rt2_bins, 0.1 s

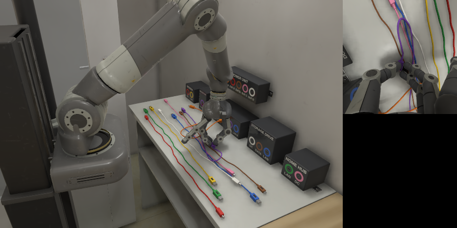R 525 152 33, -7 -17 -98, -98 21 4, 5, tips 0 -8 174, 30 124 157, 0 20 178, -30 11 178. Camera 123 -699 648, 22 85 -47, 97 -25 0

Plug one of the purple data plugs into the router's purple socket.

0 128 127 127 136 126 125 246 128 128 128 128 128 128 128 128 128 128 128 128
